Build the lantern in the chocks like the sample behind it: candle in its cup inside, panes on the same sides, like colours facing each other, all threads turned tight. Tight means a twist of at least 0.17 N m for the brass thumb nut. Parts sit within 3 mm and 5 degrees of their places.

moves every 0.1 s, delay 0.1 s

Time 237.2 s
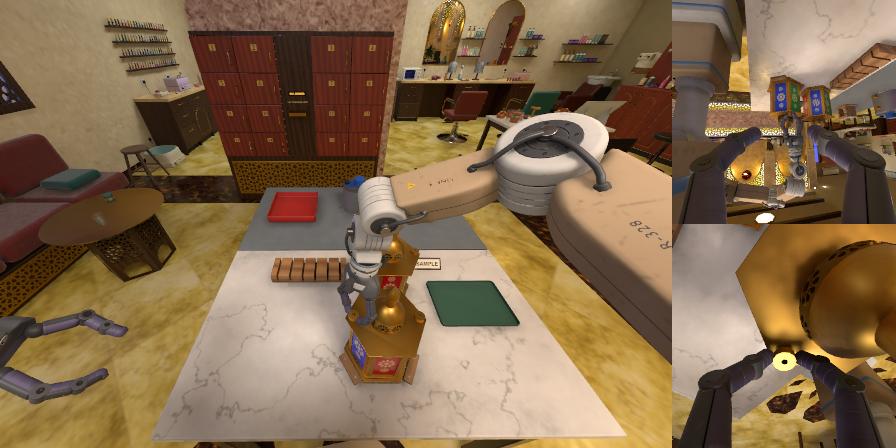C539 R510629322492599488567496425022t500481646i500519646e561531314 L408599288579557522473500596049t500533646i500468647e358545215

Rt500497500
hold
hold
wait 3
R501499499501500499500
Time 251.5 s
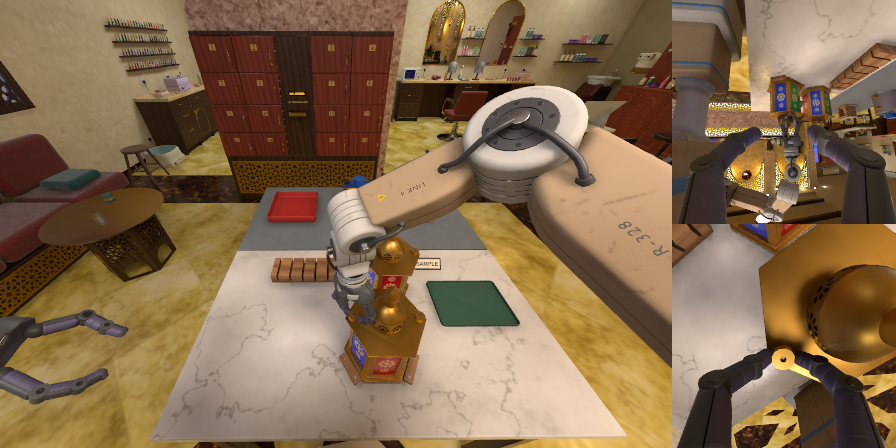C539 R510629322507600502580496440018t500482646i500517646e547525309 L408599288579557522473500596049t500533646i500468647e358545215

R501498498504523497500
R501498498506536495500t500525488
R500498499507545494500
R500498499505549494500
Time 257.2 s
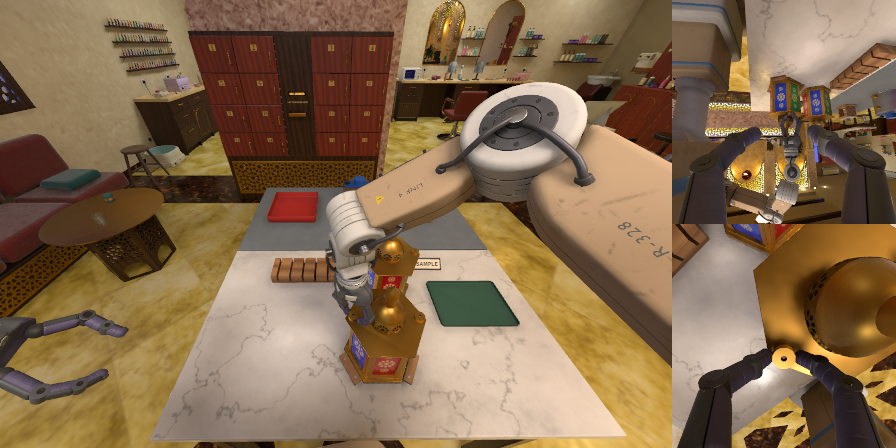C539 R509629322507600503576496436021t500481646i500518647e546524308 L408599288579557522473500596049t500533646i500468647e358545215

R501499499501509499500t500522490i500468483
R501498499503517498500t500523489i500468482
R501498499505532495500i500467482
R500498499506546493500
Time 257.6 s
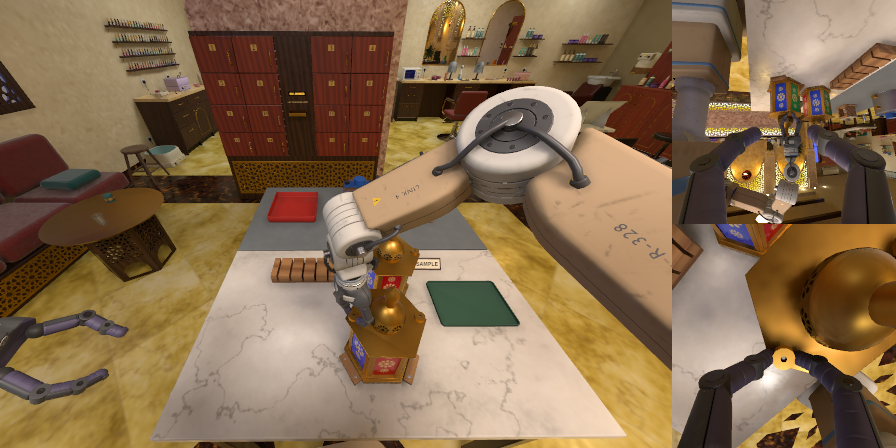C539 R509630321510599504567497426017t500483645i500516646e545525308 L408599288579557522473500596049t500533646i500468647e358545215

R500498499505553494500
R501498500504555497500
R502498500504556502500
R503498499506556505500
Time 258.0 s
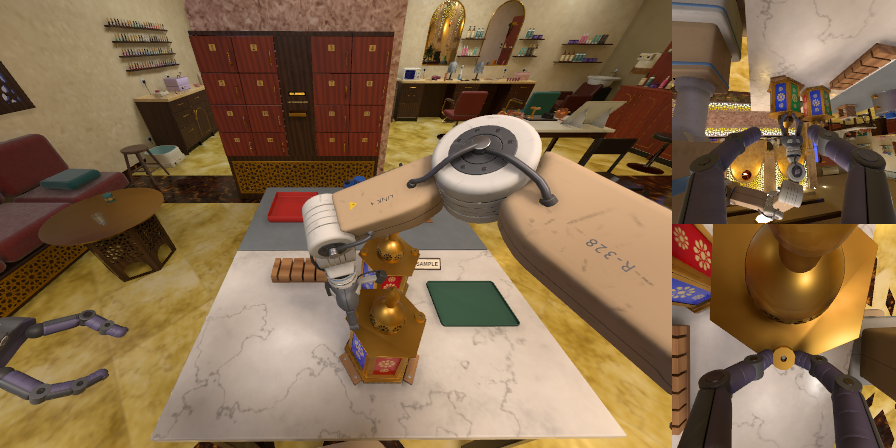C539 R509630322520598499497500400017t500483645i500516646e540532308 L408599288579557522473500596049t500533646i500468647e358545215

R503498499508556507500e526507510
R503498499509556506500e523500507
R503498499508557504500
R502498499507556502500e508499502
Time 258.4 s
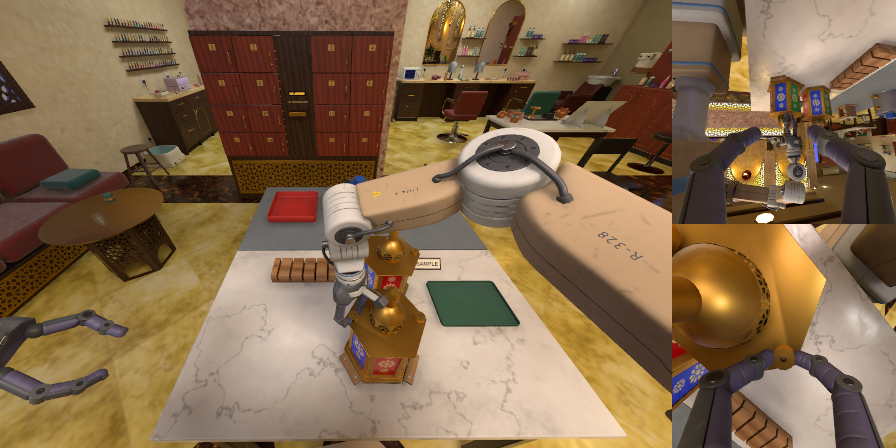C539 R509629321508600498422505438017t500483645i500516646e550535312 L408599287579557522473500596049t500533646i500468647e358545215

R502498499505557501500e502496500
R502498499504555500500e497499499
R502498499503556499500e498502500
R502498499503556500500e499501500
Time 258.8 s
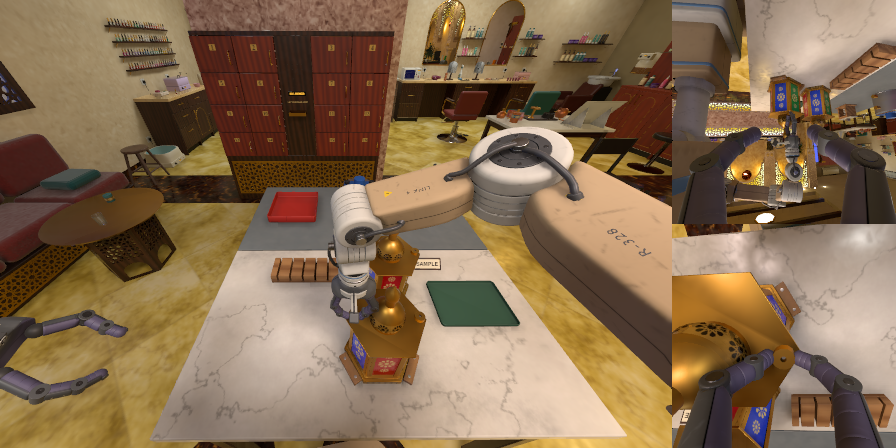C539 R509630322505600500402505519017t500483645i500516646e553535313 L408599287579557522473500596049t500533646i500468647e358545215

R502498499503556500500
R502498498503555499500e497504500
R502498498502545499500e496499499
R502498498502535500500
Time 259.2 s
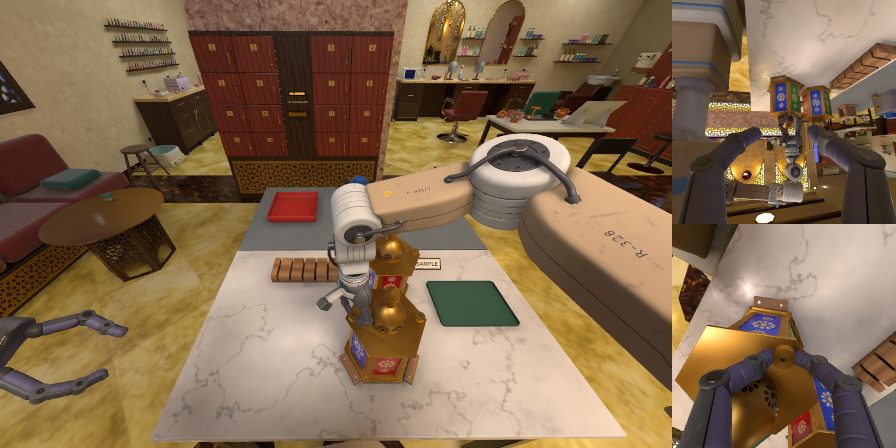C539 R509630322505600500449503586017t500483645i500516646e553537313 L408599287579557522473500596049t500533646i500468647e358545215

R502498498501520500500
hold
hold
R501498499500498500500t500518492i500474488
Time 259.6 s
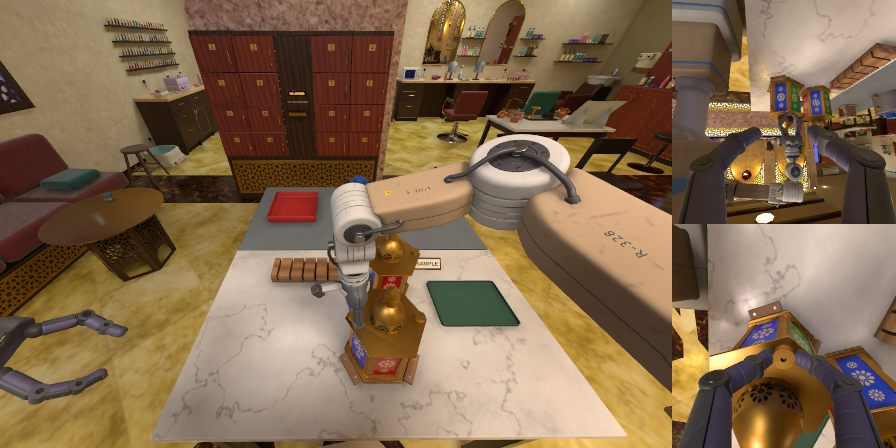C539 R510629321506600500480501598017t500483645i500516646e554537313 L408598287579557522473500596049t500533646i500468647e358545215

R501497499500495500500t500506498i500491497
R501495499499486500500t500499500i500501500
R501493499498475500500t500497500i500503500
R501490499498460500500t500496500i500503500
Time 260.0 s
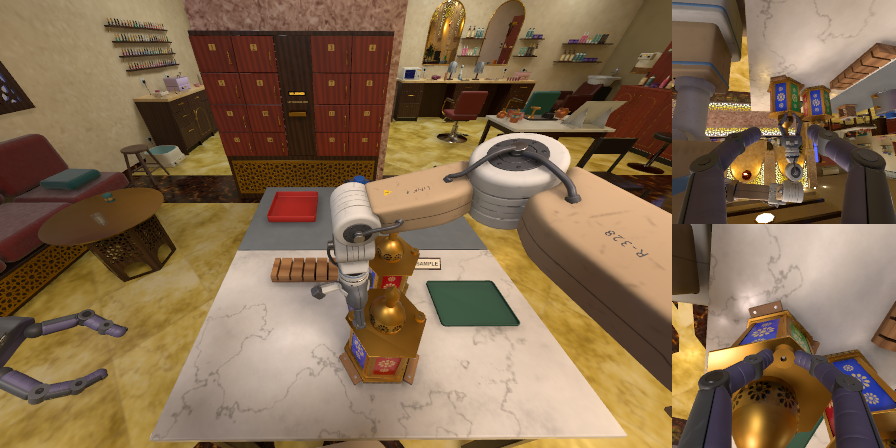C539 R509629322506600500470502595019t500481646i500517646e553536313 L408598287579557522473500596049t500533646i500468647e358545215

R501489499498448500500
R501492499497445500500t500499500i500503500
R501496498497444500500t500499500e494486496
R501498499497443500500i500502500e493485495
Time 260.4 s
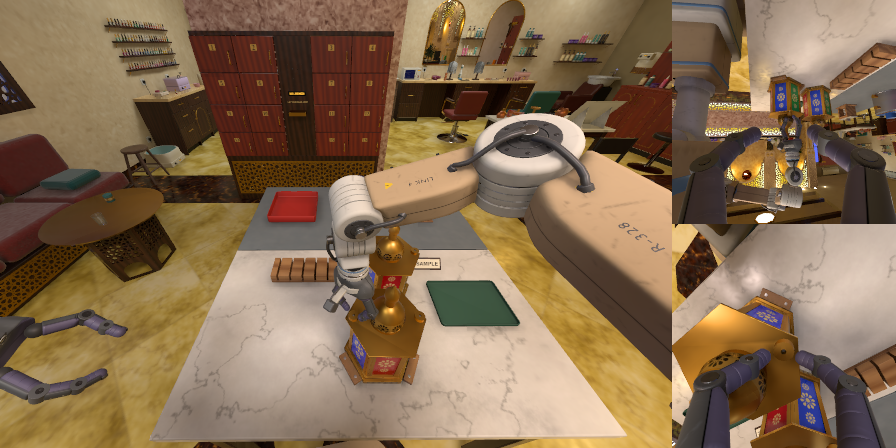C539 R509625322506600500415505553026t500478646i500520646e552531312 L408598287579557522473500596049t500533646i500468647e358545215

R501499499496443500500i500502500
R502499499495444500500
R502499500494444499500
R501499499492443497500
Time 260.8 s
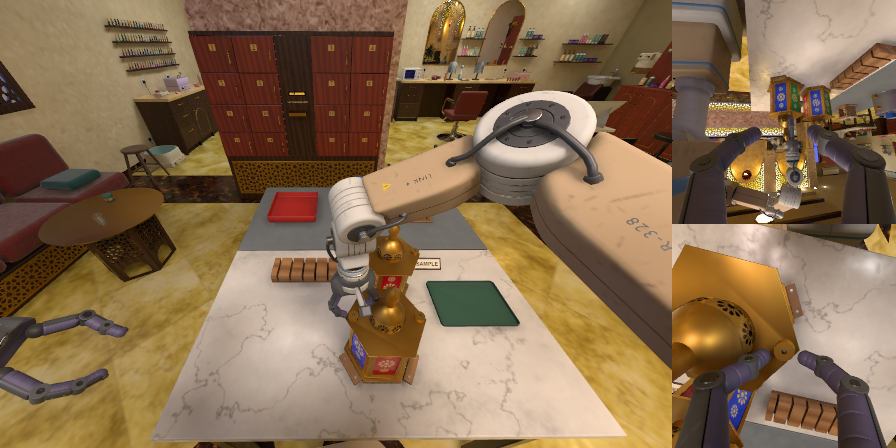C539 R509625322506600499405506470029t500477646i500523646e550525310 L408599288579557522473500596049t500533646i500468647e358545215

R500498499492444495500e476504493
R499499499493443493500e476510494
R500500498494444493500e478510494
R501503498496444497500e490505497
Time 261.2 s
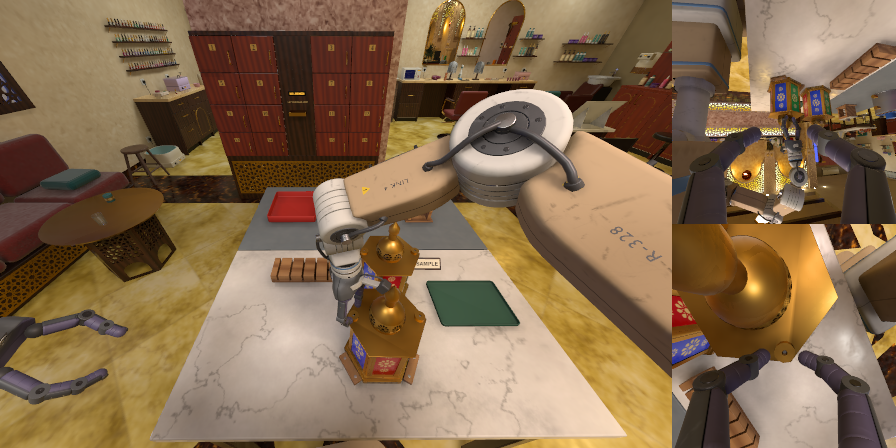C539 R509625322516599496462503408029t500477646i500523646e542526307 L408599288579557522473500596049t500533646i500468647e358545215

R502506498497445501500
R503506498497453504500
R503505498496460505500
R502504499497474504500
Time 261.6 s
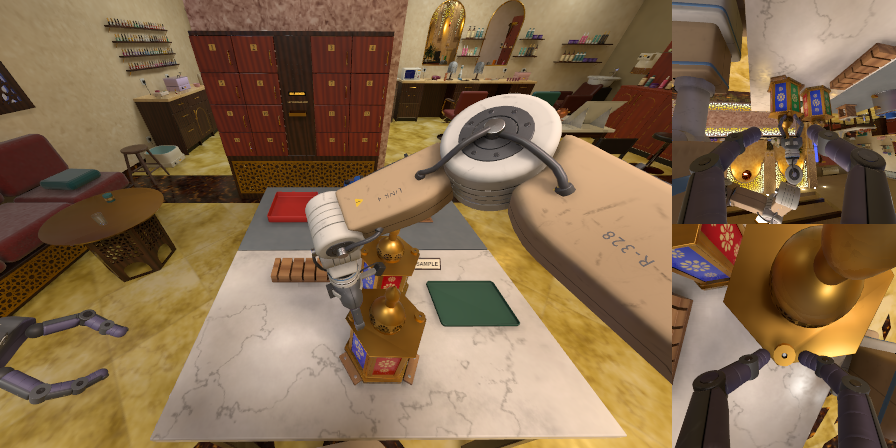C539 R509628322516599505540498408029t500477646i500523646e541526307 L408599288579557522473500596049t500533646i500468647e358545215

R501502499498485502500
R501500499499493501500
hold
hold
